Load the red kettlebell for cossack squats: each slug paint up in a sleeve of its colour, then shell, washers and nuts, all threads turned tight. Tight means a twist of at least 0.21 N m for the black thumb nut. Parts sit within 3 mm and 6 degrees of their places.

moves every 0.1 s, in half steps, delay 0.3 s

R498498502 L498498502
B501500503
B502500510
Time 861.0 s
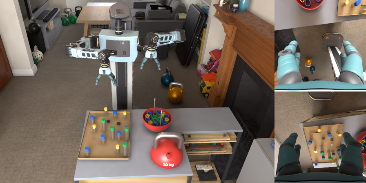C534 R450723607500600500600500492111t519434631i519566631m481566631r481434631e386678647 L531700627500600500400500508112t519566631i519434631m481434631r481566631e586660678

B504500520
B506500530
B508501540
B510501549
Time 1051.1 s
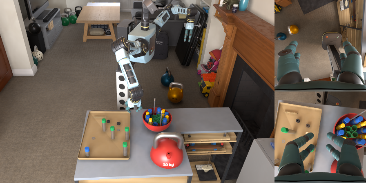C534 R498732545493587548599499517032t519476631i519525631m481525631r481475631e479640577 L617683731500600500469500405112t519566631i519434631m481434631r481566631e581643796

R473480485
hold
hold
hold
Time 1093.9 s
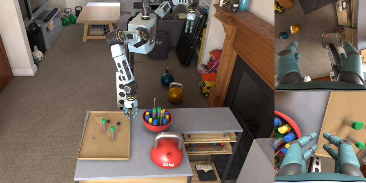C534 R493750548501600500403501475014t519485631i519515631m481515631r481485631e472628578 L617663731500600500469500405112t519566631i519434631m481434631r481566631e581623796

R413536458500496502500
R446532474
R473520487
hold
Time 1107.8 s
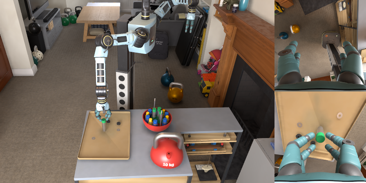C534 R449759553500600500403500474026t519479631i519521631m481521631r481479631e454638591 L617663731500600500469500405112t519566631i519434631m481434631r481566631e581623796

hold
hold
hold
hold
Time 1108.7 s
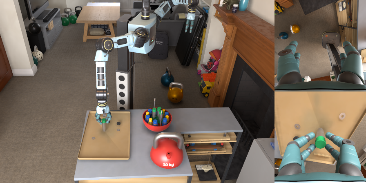C534 R449765553500600500403500474016t519485631i519518631m481517631r481483631e454643590 L617663731500600500469500405112t519566631i519434631m481434631r481566631e581623796

Rt499505498m500489496r500511496
Rt499506498i500489497m500488495r500512495
Rt498508497i500488496m500487494r500514494
Rt498509496i500486494m500486493r500514493
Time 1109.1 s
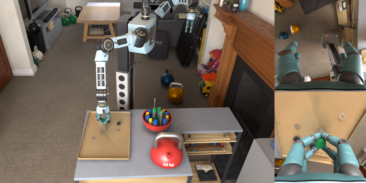C534 R449765553500600500403500474000t519494630i519508630m481508630r481492630e454643590 L617663731500600500469500405112t519566631i519434631m481434631r481566631e581623796

Rt498510495i500486493m500486493r500514493
hold
hold
R513480502
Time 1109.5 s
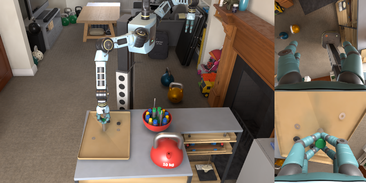C534 R449765553500600500403500474000t518495630i519507630m481507629r481494629e454643590 L617663731500600500469500405112t519566631i519434631m481434631r481566631e581623796

R529460503
R562444504
R587438510
R577454510
R549472509
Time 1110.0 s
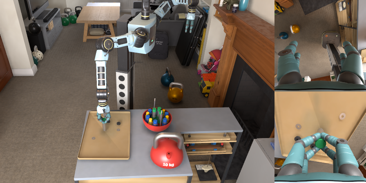C534 R452762553500600500403500474000t518495630i519507630m481507630r481494629e456638589 L617663731500600500469500405112t519566631i519434631m481434631r481566631e581623796

hold
R505494503
hold
hold
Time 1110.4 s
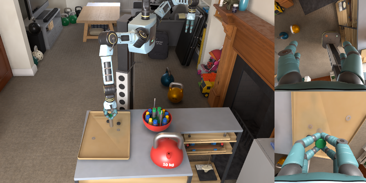C534 R463755554499600500403499474000t518495630i519507630m481507629r481494629e461631586 L617663731500600500469500405112t519566631i519434631m481434631r481566631e581623796

R542478504
R581460509
R616446512
R629442516e563440480
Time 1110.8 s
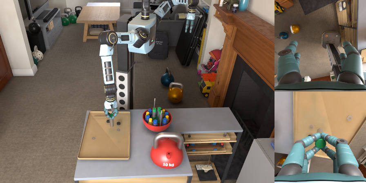C534 R463755554500600500403500474000t518495630i519507630m481507630r481494629e461631586 L617663731500600500469500405112t519566631i519434631m481434631r481566631e581623796

R634442517
R633440515
R631440516
R631440516
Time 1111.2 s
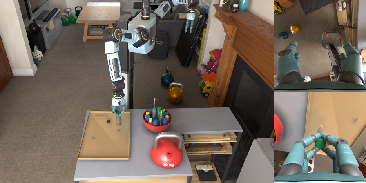C534 R478749555499600500403499474000t518495630i519507630m481507630r481495629e469623582 L617663731500600500469500405112t519566631i519434631m481434631r481566631e581623796

R629440516500502498500
R631440514
R631440514e515496495
R629442514e515504491
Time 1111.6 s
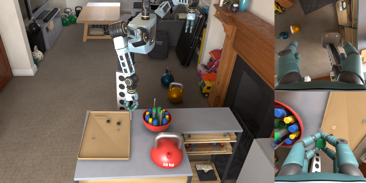C534 R499740557499600500403499474000t518495630i519507630m481507630r481495629e478615581 L617663731500600500469500405112t519566631i519434631m481434631r481566631e581623796

R627458514e518524476
R618482512e528540464
R596520510
R566554506
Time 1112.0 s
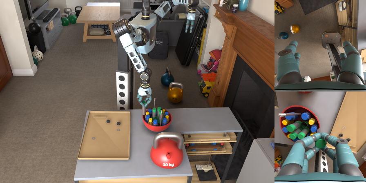C534 R520731559499600500403499475000t518495630i519507630m481507630r481495629e482613580 L617663731500600500469500405112t519566631i519434631m481434631r481566631e581623796

R536572505
R513574504
R501554504
R498532502
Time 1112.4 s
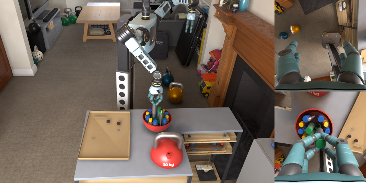C534 R537732560499600500403499475000t518495630i519507630m481507630r481495629e487621574 L617663731500600500469500405112t519566631i519434631m481434631r481566631e581623797

hold
R498504502
hold
hold
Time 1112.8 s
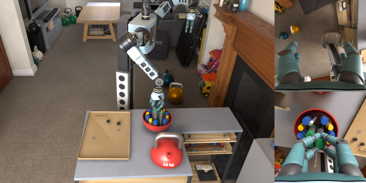C534 R539743560500600500403500475000t518495630i519507630m481507630r481495629e489630569 L617663731500600500469500405112t519566631i519434631m481434631r481566631e581623797

hold
hold
hold
hold
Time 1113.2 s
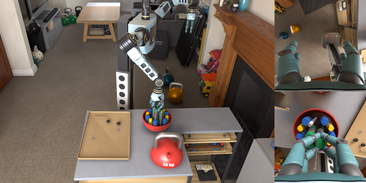C534 R539743560500600500403500475000t518495630i519507630m481507630r481495629e489631569 L617663731500600500469500405112t519566631i519434631m481434631r481566631e581623797

R497494505
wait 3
R498498502
R499502504
hold
R498502502
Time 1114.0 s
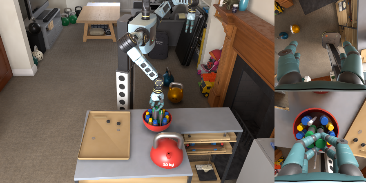C534 R539743560500600500403500475000t518495630i519507630m481507630r481495629e489630569 L617663731500600500469500405112t519566631i519434631m481434631r481566631e581623797

hold
R498498502
hold
hold
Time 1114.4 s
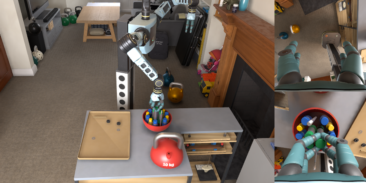C534 R539744560500600500403500475000t518495630i519507630m481507630r481495629e489631569 L617663731500600500469500405112t519566631i519434631m481434631r481566631e581623797

R500500502
R500504502
R500510500
R500514502
R500522500
R500528500
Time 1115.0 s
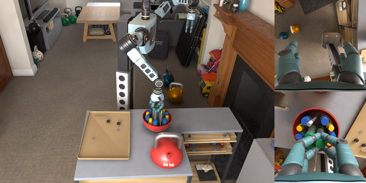C534 R539745561500600500403500475000t518495630i519507630m481507630r481495629e490632568 L617663731500600500469500405112t519566631i519434631m481434631r481566631e581623797

R500534500
R500534502
R498524502
hold
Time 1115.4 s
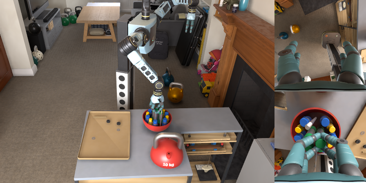C534 R539749560500600500403500475000t518495630i519507630m481507630r481495629e490635568 L617663731500600500469500405112t519566631i519434631m481434631r481566631e581623797

R498500502
hold
hold
hold
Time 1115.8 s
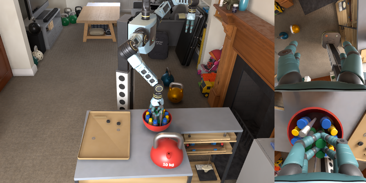C534 R539754560500600500403500475000t518495630i519507630m481507629r481495629e490640567 L617663731500600500469500405112t519566631i519434631m481434631r481566631e581623797

R498500502t500501500i500498499m500498499r500501499
Rt500499500i500501500m500501500r500499500
Rt500497500i500503500m500503500r500497500
Rt500495500i500505500m500504500r500496500
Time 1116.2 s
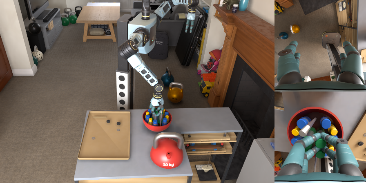C534 R539754560500600500403500475000t518495630i519507630m481507629r481495629e490640567 L617663731500600500469500405112t519566631i519434631m481434631r481566631e581623797

Rt500492500i500507500m500508500r500493500
R500500500t500491500i500507500m500509501r500491501
Rt500492500r500491501
Rt500497500i500502500m500502501r500492501
